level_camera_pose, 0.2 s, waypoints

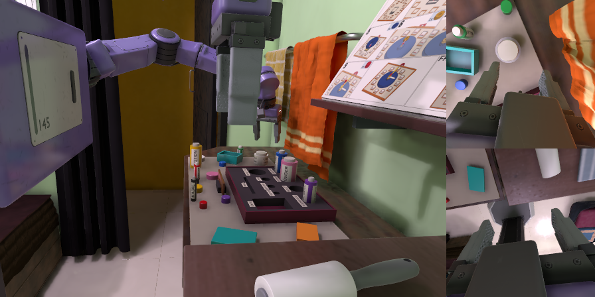R 14 35 337, 0 100 0, 14 0 -99, 94. L 167 207 997, 15 95 26, 88 0 -48, 65. Base. Camera 333, 1 25 97, 100 -4 0
R503509334500600500514500401094 L542552499515595526588500452065 B500500500

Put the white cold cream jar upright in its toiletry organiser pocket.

L539562509506599516592500462065 B500500499
